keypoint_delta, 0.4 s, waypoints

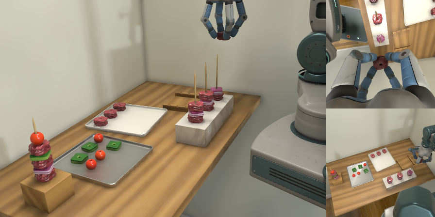R 179 238 1118, 0 100 0, -14 0 99, 35, tips 0 -27 157, 29 0 158, 0 28 157, -28 0 158. Base. Camera 507, -2 40 92, 100 5 0

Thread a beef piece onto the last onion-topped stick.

R479527468498500514502500485t500504498i493500498m500495498r508500497 B500500500
